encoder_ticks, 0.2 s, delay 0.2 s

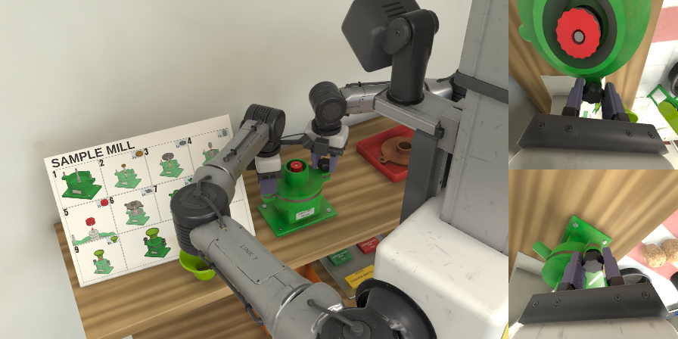R joints 75 51 -77 108 81 -93 121, 503 -257 131, 0 0 -100, -91 -41 0, 31. L joints 86 -3 -91 67 86 -87 -56, 554 -108 129, 0 0 -100, -81 59 0, 31. Torso joints 341. Base. Camera -194 603 1026, 57 -52 -64, -70 -72 -5
2901,2628,1166,3272,2972,985,3425,31,3022,2019,1010,2811,3028,1056,1409,31,341,0,0,2048

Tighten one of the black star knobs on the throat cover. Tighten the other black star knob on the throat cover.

2901,2629,1167,3272,2972,985,3428,46,3021,2019,1010,2811,3028,1055,1406,46,341,0,0,2048
